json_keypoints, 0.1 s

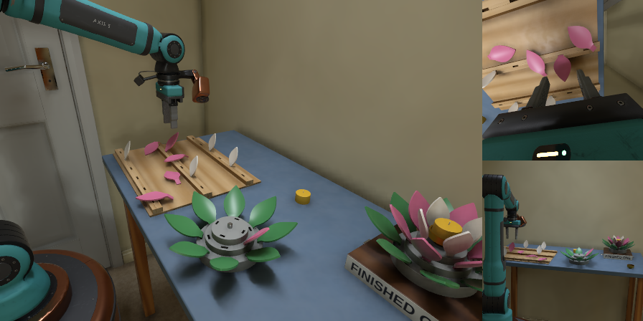R 574 55 117, -4 0 -100, 8 100 -1, 54. Camera 204 -792 406, 56 71 -42, 79 -61 2
{"arm": {"points": [578.0, 55.1, 237.4, 570.9, 18.0, 117.7, 576.7, 91.4, 117.3]}}

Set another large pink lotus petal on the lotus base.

{"arm": {"points": [577.4, 55.0, 225.4, 570.3, 17.9, 105.7, 576.1, 91.2, 105.2]}}
